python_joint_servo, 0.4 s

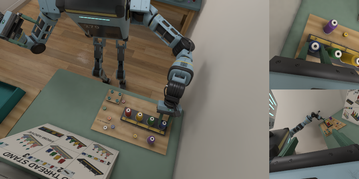R joints 55 33 27 131 -65 87 5, 381 -245 315, 26 96 -11, 89 -28 -36, 110. L joints 91 57 -53 83 -114 67 13, 663 434 68, 53 -6 -84, -12 -99 0, 34. Torso joints 357. Base. Camera 860 259 778, -47 1 -88, -9 99 6
right.servo_j([0.959, 0.578, 0.472, 2.281, -1.129, 1.526, 0.085])
right.gripper.move(0.110)
left.servo_j([1.582, 1.000, -0.919, 1.448, -1.997, 1.177, 0.232])
left.gripper.move(0.034)
torso.move(0.357)
base.move(0.000, 0.000, 0.000)

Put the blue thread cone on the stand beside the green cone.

left.servo_j([1.585, 0.997, -0.920, 1.440, -1.991, 1.183, 0.228])
left.gripper.move(0.054)
